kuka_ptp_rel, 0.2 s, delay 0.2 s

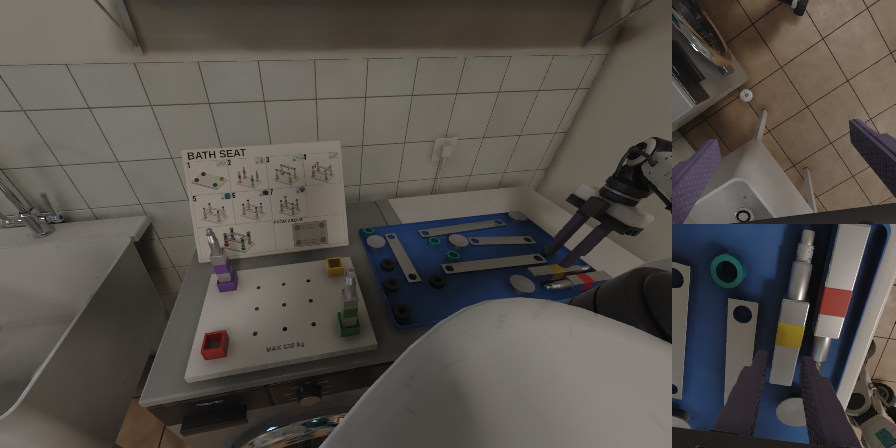R joints 107 114 -98 42 -89 98 56, 62 -773 74, 15 19 -97, -81 59 0, 32. L joints 117 52 -90 107 -67 105 -93, 400 240 286, 0 0 -100, -48 88 0, 128. Torso joints 390. Base. Head -46 37. Camera 131 -62 523, 56 -57 -60, -72 -70 0

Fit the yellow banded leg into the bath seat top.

R: PTP_REL {A1 2.40, A2 0.63, A3 -4.90, A4 0.00, A5 1.24, A6 -2.72, A7 -0.24}
L: PTP_REL {A1 -0.01, A2 0.05, A3 0.00, A4 0.02, A5 -0.01, A6 -0.01, A7 -0.03}
